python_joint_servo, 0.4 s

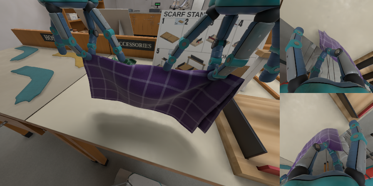R joints 80 32 -67 118 86 -97 -81, 329 -58 197, 0 -1 -100, -100 -2 0, 0, tips 0 0 123, 75 0 122, 0 8 123, -76 0 122. L joints 66 56 -55 132 -92 99 87, 328 189 200, 0 -1 -100, 100 0 0, 0, tips 0 5 123, 75 0 122, 0 -6 122, -76 0 122. Torso joints 479. Base. Head 16 43. Camera 156 23 277, 70 20 -68, 28 -96 0
right.servo_j([1.394, 0.562, -1.166, 2.057, 1.509, -1.688, -1.412])
right.gripper.move(0.000)
right.move_thumb(0.000, 0.000, 0.123)
right.move_index(0.075, 0.000, 0.122)
right.move_middle(0.000, 0.008, 0.123)
right.move_ring(-0.076, 0.000, 0.122)
left.servo_j([1.153, 0.970, -0.967, 2.297, -1.603, 1.725, 1.526])
left.gripper.move(0.000)
left.move_thumb(0.000, 0.005, 0.123)
left.move_index(0.075, 0.000, 0.122)
left.move_middle(0.000, -0.006, 0.122)
left.move_ring(-0.076, 0.000, 0.122)
torso.move(0.479)
base.move(0.000, 0.000, 0.000)
head.move(0.279, 0.749)

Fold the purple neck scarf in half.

right.move_thumb(0.000, 0.031, 0.093)
right.move_index(0.076, 0.000, 0.122)
right.move_middle(0.000, -0.032, 0.079)
left.servo_j([1.152, 0.969, -0.967, 2.297, -1.604, 1.725, 1.526])
left.move_thumb(0.000, -0.026, 0.095)
left.move_index(0.076, 0.000, 0.122)
left.move_middle(0.000, 0.033, 0.080)
head.move(0.277, 0.747)
